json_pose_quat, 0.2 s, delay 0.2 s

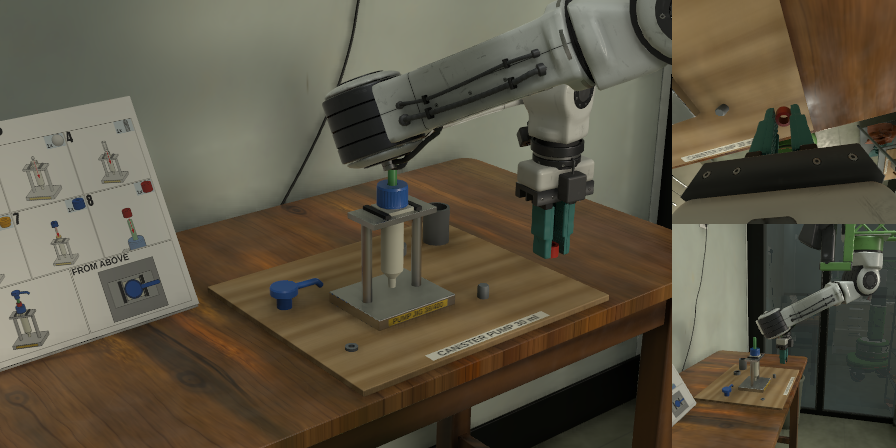R 669 -171 66, 0 0 -100, -10 -99 0, 21. Base. Camera -343 849 663, 78 -51 -37, -55 -83 -1
{"arm": {"position": [0.669, -0.171, 0.066], "rotation": [0.000, 0.999, -0.050, 0.000], "gripper": 0.021}, "base": [0.000, 0.000, 0.000]}

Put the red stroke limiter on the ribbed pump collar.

{"arm": {"position": [0.683, -0.130, 0.155], "rotation": [0.001, 1.000, 0.014, 0.001], "gripper": 0.013}}
